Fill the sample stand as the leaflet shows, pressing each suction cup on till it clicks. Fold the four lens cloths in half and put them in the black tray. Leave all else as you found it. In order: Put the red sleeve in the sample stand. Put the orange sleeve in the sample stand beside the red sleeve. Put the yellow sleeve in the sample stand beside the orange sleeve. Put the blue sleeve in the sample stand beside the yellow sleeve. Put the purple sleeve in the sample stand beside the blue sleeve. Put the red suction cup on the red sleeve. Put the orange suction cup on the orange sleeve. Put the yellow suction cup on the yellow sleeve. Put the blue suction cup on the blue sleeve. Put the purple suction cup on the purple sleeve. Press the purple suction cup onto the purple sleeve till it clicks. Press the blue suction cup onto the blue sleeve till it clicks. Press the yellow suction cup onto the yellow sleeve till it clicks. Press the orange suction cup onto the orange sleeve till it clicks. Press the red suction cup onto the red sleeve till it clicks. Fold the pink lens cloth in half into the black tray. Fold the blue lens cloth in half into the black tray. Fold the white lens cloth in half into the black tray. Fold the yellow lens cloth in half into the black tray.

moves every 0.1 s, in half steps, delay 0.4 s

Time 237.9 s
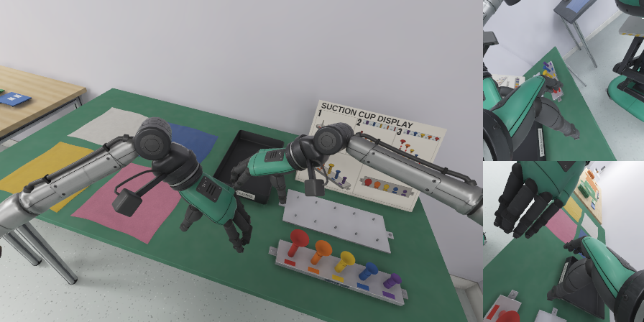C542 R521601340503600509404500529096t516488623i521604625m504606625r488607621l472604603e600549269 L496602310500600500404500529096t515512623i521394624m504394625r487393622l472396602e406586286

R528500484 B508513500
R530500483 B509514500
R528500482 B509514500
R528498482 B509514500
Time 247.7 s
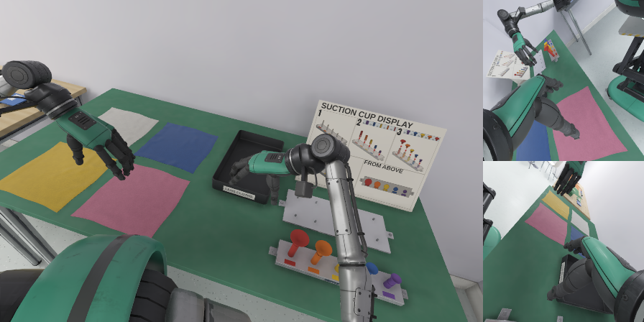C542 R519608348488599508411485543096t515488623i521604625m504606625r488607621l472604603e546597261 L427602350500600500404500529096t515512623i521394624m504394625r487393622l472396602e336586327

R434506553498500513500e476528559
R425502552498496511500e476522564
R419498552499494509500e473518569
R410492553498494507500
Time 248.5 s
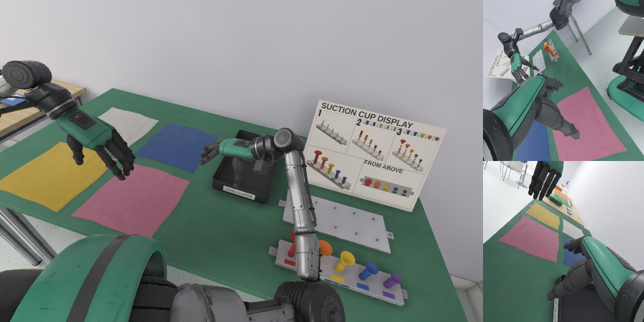C542 R495614368470595503416471545096t515488623i521604625m504606625r488607621l472604603e539608282 L427602350500600500404500529096t515512623i521394624m504394625r487393622l472396602e336586327

R407480531504490492500e472472565
R411478525503492490500e473466561
R418480520504494488500e473462556
R426480518505494485500e474458552
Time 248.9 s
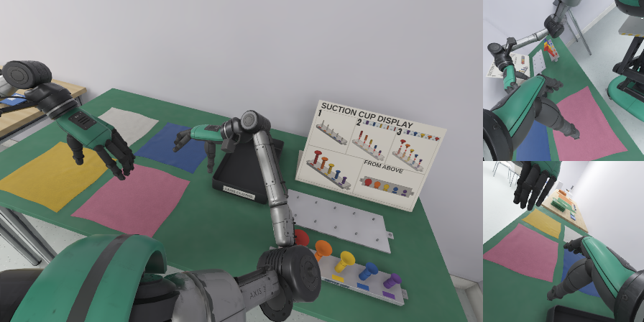C542 R475611377470595500413472540096t515488623i521604625m504606625r488607621l472604603e533607298 L427602350500600500404500529096t515512623i521394624m504394625r487393622l472396602e336586327

R435482514507494485500e477454544
R443482514507496485500e478454540
R452484513507496485500e478456535
R462488511507498485500e481458530
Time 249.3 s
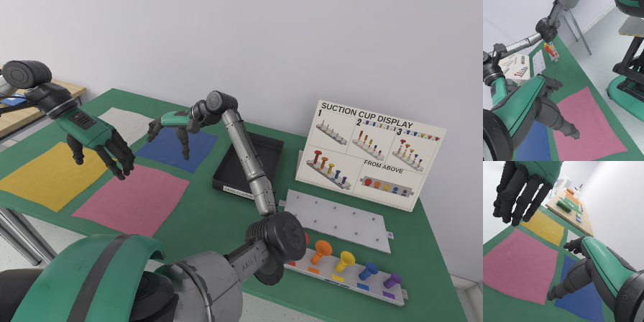C542 R457607383477597499408479534096t515488623i521604625m504606625r488607621l472604603e527600311 L427602350500600500404500529096t515512623i521394624m504394625r487393622l472396602e336586327

R467488509507500485500e485460522
R475488507508500487500e487464517
R481490507507500489500e490470514
R485494505506500492500e491476512
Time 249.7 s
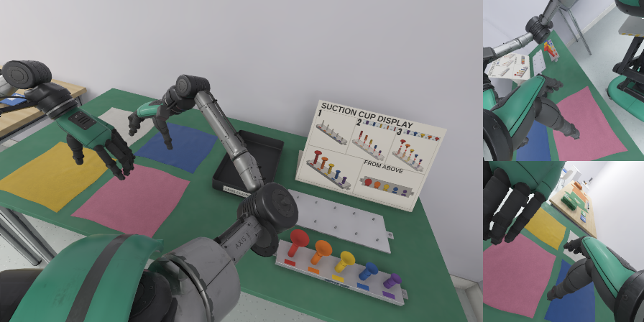C542 R446604387489599503405489530096t515488623i521604625m504606625r488607621l472604603e522591320 L427602350500600500404500529096t515512623i521394624m504394625r487393622l472396602e336586327

R489496506504500492500e493482509
R495494504e497486503
R498498501501500497500
hold
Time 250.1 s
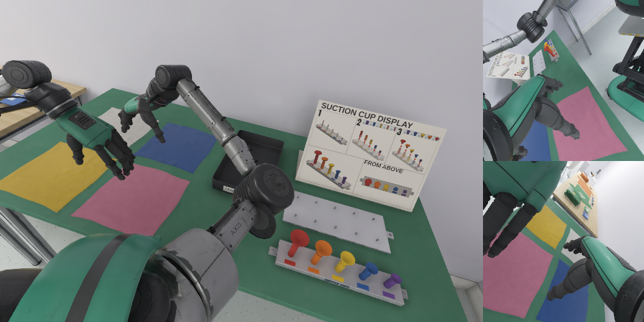C542 R440602389499600507404497529096t515488623i521604625m504606625r488607621l472604603e519583324 L427602350500600500404500529096t515512623i521394624m504394625r487393622l472396602e336586327

R499500498
hold
hold
hold
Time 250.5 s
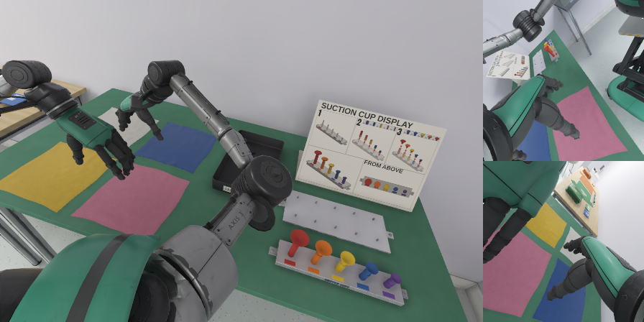C542 R439601390503600509404500529096t515488623i521604625m504606625r488607621l472604603e518580326 L427601350500600500404500529096t515512623i521394624m504394625r487393622l472396602e336586327

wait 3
R500508500e497520503 L500506500e505518502
R501524502e490552508 L500522500e513550506
R499544503e486582514 L501542502498500501500e519578510
R499554504e486592514 L501554504e517588511
R501556504e489588512 L501558502e514586510
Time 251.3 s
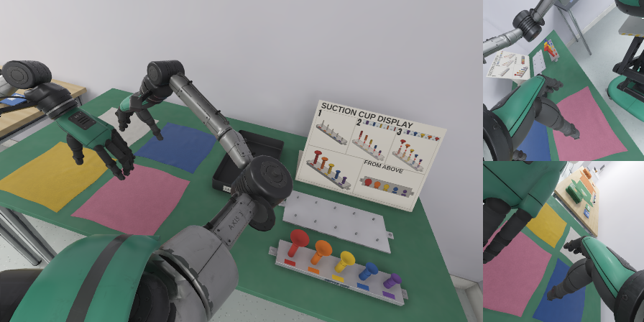C542 R439601390503600509404500529096t515488623i521604625m504606625r488607621l472604603e518580326 L427602350500600500404500529096t515512623i521394624m504394625r487393622l472396602e336586327

R500548500e491576512 L500550500e510574511
R501542497e492570513 L499542498e509566514
R501538497e493570515 L501538497e510566516
R499532498e490568519 L501534496e513564519
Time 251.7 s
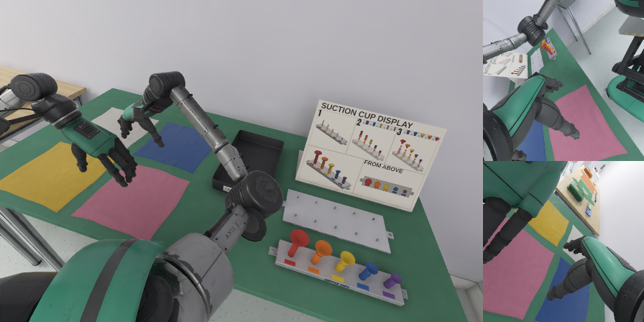C542 R439609390503600509404500529096t516488623i521604625m504606625r488607621l472604603e515595327 L427609350500600499404500529096t515512623i521394624m504394625r487393622l472396602e339599328

R499516498e488556519 L499520498e513552519
R499500498e489530512 L499502498e510526511
hold
hold
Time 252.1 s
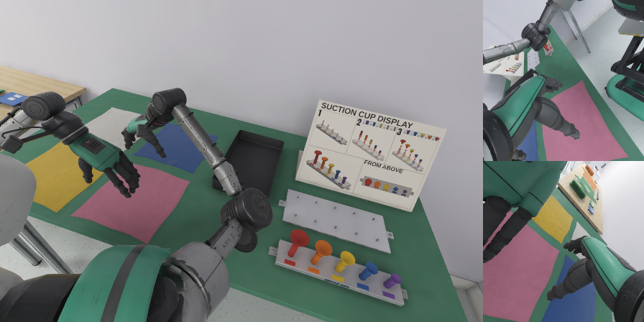C542 R439619390503600509404500529096t515488623i521604625m504606625r488607621l472604603e514610330 L427619350500600499404500529096t515512623i521394624m504394625r487393622l472396602e341614331

R501502497500500500500
L500504500500500500500
hold
R500502500
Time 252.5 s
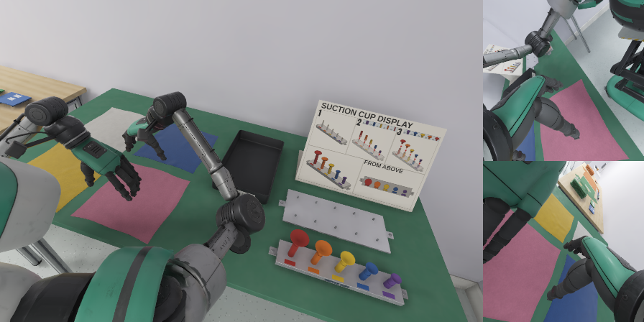C542 R439621390503600509404500529096t515488623i521604625m504606625r488607621l472604603e512617333 L427621350500600500404500529096t515512623i521394624m504394625r487393622l472396602e343621333

hold
hold
hold
hold
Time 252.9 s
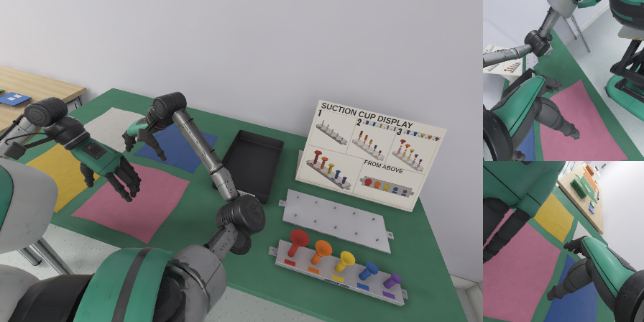C542 R439621390503600509404500529096t515488623i521604625m504606625r488607621l472604603e512618332 L427622350500600500404500529096t515512623i521394624m504394625r487393622l472396602e343621333

hold
hold
hold
hold
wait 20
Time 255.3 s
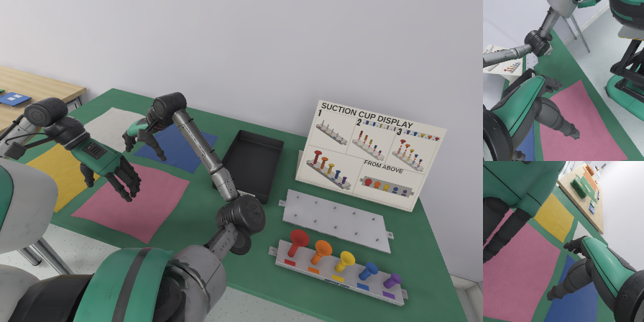C542 R439621390503600509404500529096t515488623i521604625m504606625r488607621l472604603e512618332 L427622350500600500404500529096t515512623i521394624m504394625r487393622l472396602e343621333

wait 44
Re506494498
Re520474497
R499498498e532456495
R499500498e536448494
Re532446493
Re527448493
Re523446492
Re516458492
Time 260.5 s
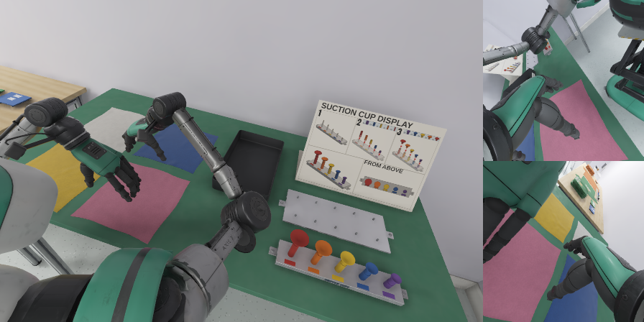C542 R439621390503599509404500529096t516488623i521604625m504606625r488607621l472604603e516613332 L427622350500600500404500529096t515512623i521394624m504394625r487393622l472396602e343621333

hold
hold
hold
R500500500
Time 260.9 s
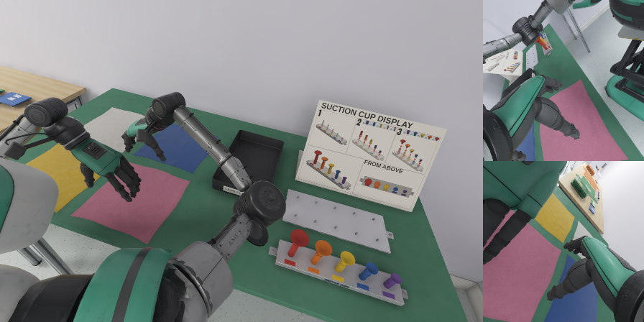C542 R439621390503599510404500529096t516488623i521604625m504606625r488607621l472604603e521602330 L427622350500600500404500529096t515512623i521394624m504394625r487393622l472396602e343621333

hold
hold
hold
hold
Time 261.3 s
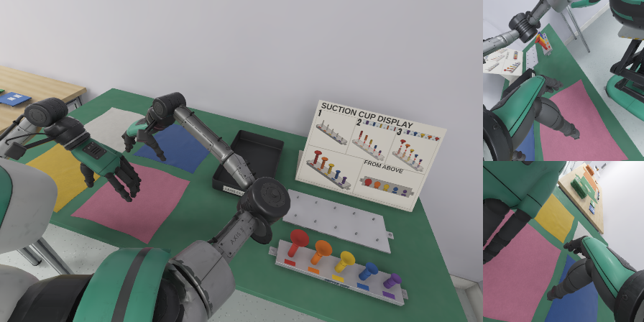C542 R439621390503600510404500529096t515488623i521604625m504606625r488607621l472604603e522599330 L427622350500600500404500529096t515512623i521394624m504394625r487393622l472396602e343621333

R500504500t500508502i500498501m500497501r500497500l500498501 L500504500t500498501i500502501m500502500r500502500l500501501
R499512498t500513502i500492501m500491501r500492500l500494503 L500510500t500493501i500507501m500508500r500508500l500506503
R501522497t499516501i500488500m500488500r500487500l500490505 L500522500500502500500t500489501i500511501m500512500r500512500l500508504
R502530499500502500500t499512500i500489500m500489500r500488500l500489504 L499530498t500487500i500513500m500512500r500512500
R502536499t500509500i500490500m500489500r500488500l500495502 L499534498t500488500i500511500m500512500r500512500l500505502
R502538499500502500500t500505500i500495500m500495500r500495500l500496501 L500536500502502499500t500496500i500501500m500502500r500506500l501507503
R502536499i500496500m500495500r500495500l500497500 L499538498t500481500i500509500m500506500r500506500l501509503
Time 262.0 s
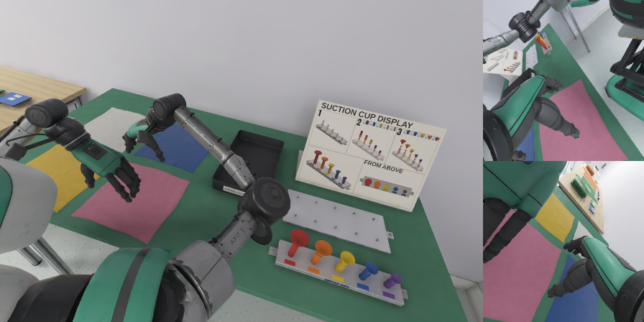C542 R439622390503599510404500529092t516495624i521601626m504602626r488603621l473599605e522600330 L427623350500600500404500529096t515509624i521398625m504397625r488397622l472398604e343621333

R502538499500502500500t500503500i500501500m500500499 L499538498500502500500t500496500i500504500
R502538499t501512499i500496500m500497499 L498536501i500504500m500505500
R501538497t500500499i501500500m500499500 L498536501500502500500
R501536497500502500500t500507499i500494499m500496500e506506494 L499536498
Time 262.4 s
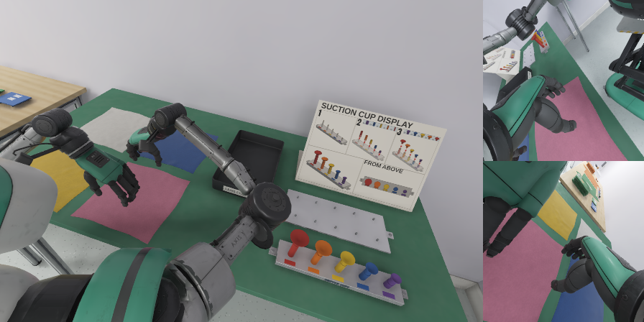C542 R439629390503599510405500530064t515508625i521587626m504588626r488588621l473589609e524603328 L427629350500600500405500530069t515495624i521411626m504411625r488412622l472406607e342625330

R502534499t499494500i500500499m500498500 L499534498
R502524499i500501500m500499500 L500524500
R502516499 L500514500500502500500
R500506500 L500508500
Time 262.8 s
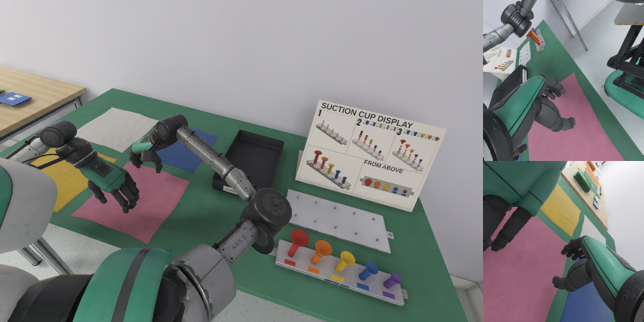C542 R440637389503600509405500531055t516516624i521584626m504586625r488585621l473587609e524606327 L427637350500600500405500531059t515490624i521416626m504415625r488415622l473413610e340629328

R500502500
Ri500499500
hold
hold
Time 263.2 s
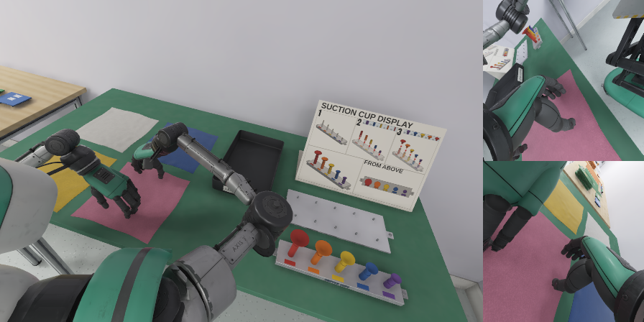C542 R440643389503600509405500532059t515510624i521585625m504584625r488585621l473587609e525607326 L427643350500600500405500532060t515491624i521416626m504415625r488415622l473413610e339631326

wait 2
R500502500 L499502498
R500506500501500502500 L497506499
R499512498501502504500 L496512499499500498500
R501514497501502504500 L496514501499500496500
R502512499 L498512501
R500508500501500502500 L498508501499500498500
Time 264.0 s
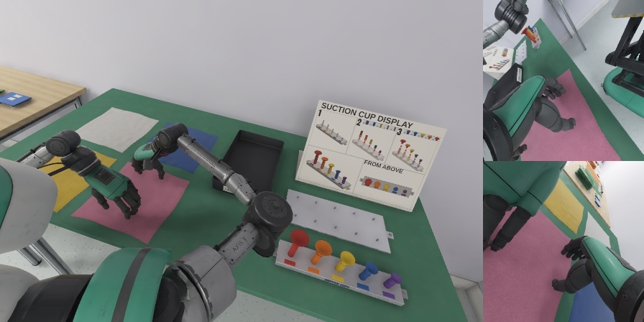C542 R440643389503600509405500532059t514510624i521584625m504584625r488585621l473587609e525607326 L427643350500600500405500532060t515491624i521416626m504415625r488415622l473413610e339631326

R500504500 L497504499
hold
hold
L500500500
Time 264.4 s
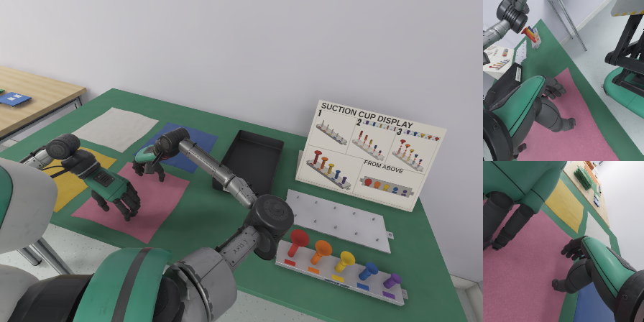C542 R440646389501599510406498533059t514510624i521584625m504584625r488585621l473587609e526609325 L426646350502600499405502532060t515491624i521416626m504415625r488415622l473413610e338633324

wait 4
L498500501
hold
hold
hold
R500500500 L502500499
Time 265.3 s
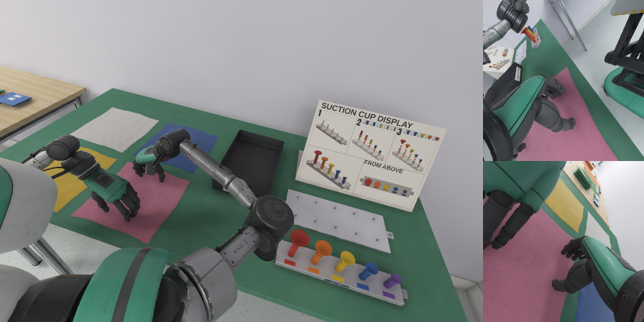C542 R440647389501599510406497533059t514510624i521584625m504584625r488585621l473587609e526609325 L426647350502600499405502532060t515491624i521416626m504415625r488415622l473413610e338633324

R500504500 L502502499
R500506500 L500504500
R500506500 L500506500
R500506500 L500506500
R500506500 L500506500
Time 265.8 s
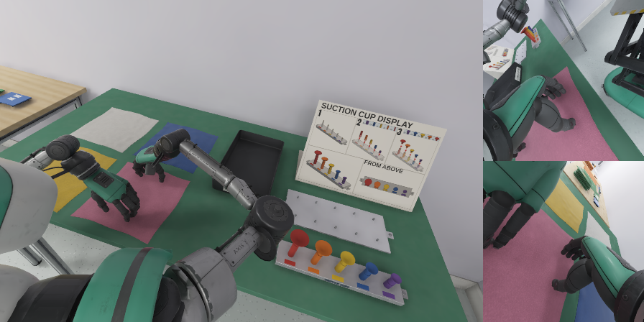C542 R440647389501599510406497533059t514510624i521584625m504584625r488585621l473587609e526609325 L426647350502600499405502532060t515491624i521416626m504415625r488415622l473413610e338633324

R500506500 L500506500
R500508500 L499506498
L499506498
L500508500
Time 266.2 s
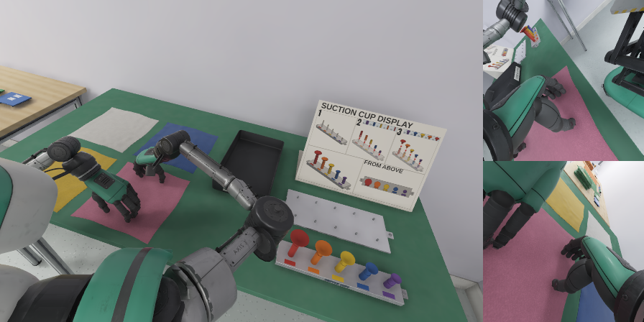C542 R440648389501599510406497533059t514510624i521584625m504584625r488585621l473587609e526610324 L426648350502600499405502532060t515491624i521416626m504415625r488415622l473413610e338634323

R501508502t501499501
L501506502
Rt502499501
hold
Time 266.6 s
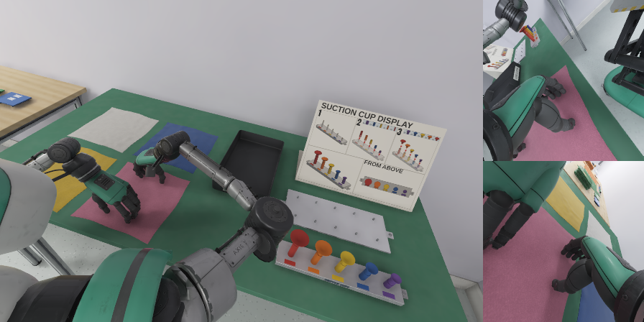C542 R440648389501599511406498533060t514510624i521584625m504584625r488585621l473587609e526610324 L426649350502600500405502532060t514491624i521416626m504415625r488415622l473413610e337634323

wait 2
R500508500499500498500 L500504500500500500500
R500508500499500496500 L500506500501500502500
Rt502499500 Lt502499501
Li500500499
Ri500499500r500498500l500499500
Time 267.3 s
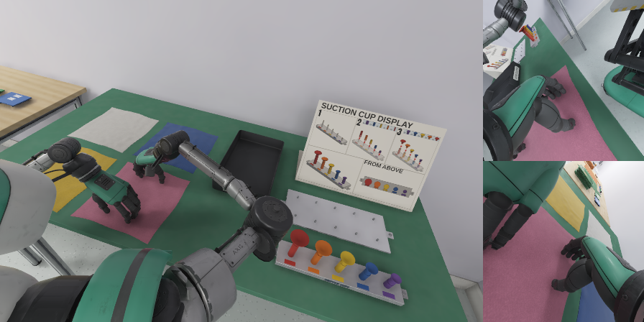C542 R440648389502599510406498533060t515510625i521584625m504584625r488585621l473587609e526610325 L426649350502600500405502532060t515491624i521416626m504416625r488415622l473413610e338634323

Rt501504500i500496500m500498500r500493500l500493500
Rt501506500i500495500m500497500 Li500499500
Rr500495500 Li500500501
Rt501504500m500498500r500497500l500498500 Lt502499500
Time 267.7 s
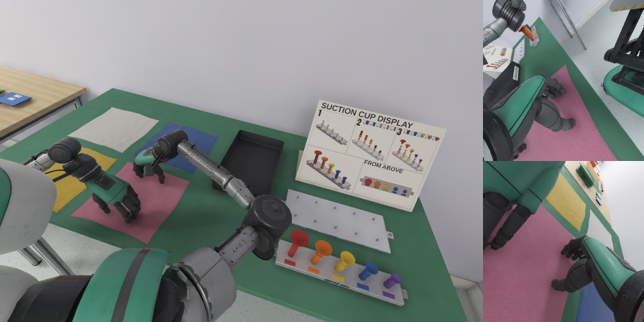C542 R440648389503599510405500533060t515509625i521584625m504584625r488585621l473587609e525609325 L426649350501600500405501533060t515491625i521416625m504416625r488415622l473413610e338634323

Rr500497500l500498500 Lt501501499i500502500r500502500l500501500
R500506500498502501500t500502500 Lt501496500i500504500m500501500r500507500l500506500
R500506500497502499500 L500504500501500502500t501491500i500506500m500503500l500506500
R499508503499500496500t501505500i500497500m500499500r500499500l500499500 Lt501482498i500511499m500506499r500505500l499505500
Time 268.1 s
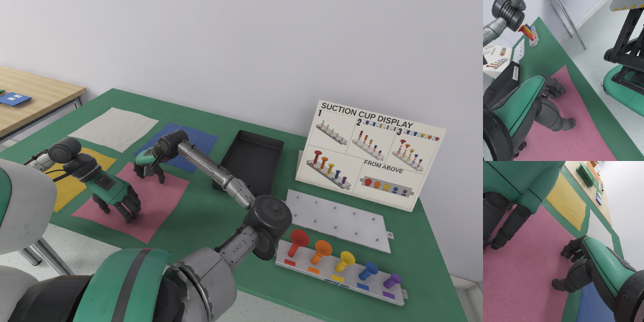C542 R440648389503599510406500533055t515511625i521580625m504582625r488578621l473580609e525609325 L426649350501600501405500533060t515491625i521416625m504416625r488415622l473413610e338633324

L499506503t502473495i500516498m500509499r500503500
Rt501510499i500494500m500496500r500498500l500498500 L497506503499500503500t503469491i499522496m500512498r500505500l500505500
R502508499t501517497i499490499m500493499r500497500l500497500 Lt502482495i499518497m500510499r500508500l500507500
Rt501514498r500497500l500497500 Lt498519504i500495501m500497501r500499500l500499500
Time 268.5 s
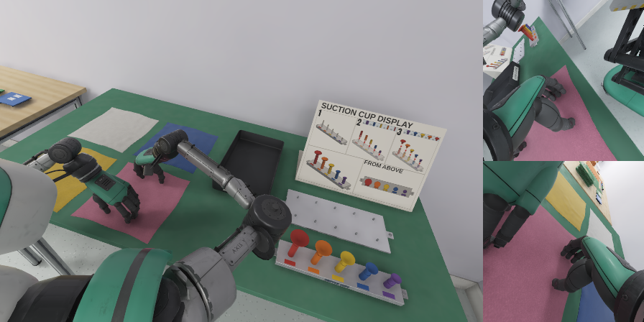C542 R440648389504600509406501533054t514512625i521580625m504581625r488576621l472578609e525609325 L426649350500600501405500533055t515487625i521417625m504417625r488421622l473419610e338633324

Rt499493501i500501500m500502500r500505500l500505500 Lt498528507i501484503m500492502r500494500l500494500
R500500500500500500500t499487502 L500500500500500500500i501484502m500491502
Lt499511501i501487502m500492502r500497500
Ri500504501 Lt500507500i500490501
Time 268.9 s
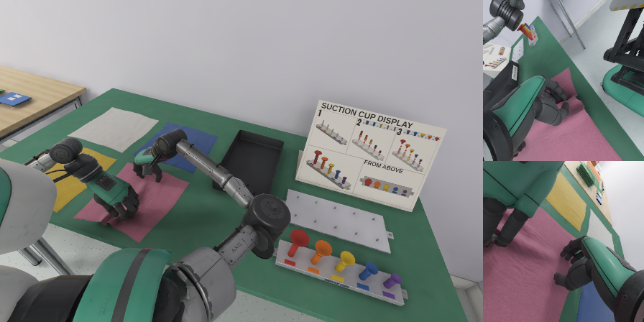C542 R440648390504599510406501533035t516526623i521577625m504575625r488573621l472575609e525609326 L426649350500600500405500533010t517458618i520437622m504428623r488428622l472426610e338633324

Ri500501500 Lt500506500
Lt500506500
hold
Rt500502500r500498500l500498500 Lt500502500i501500500m500500501r500501500l500501500
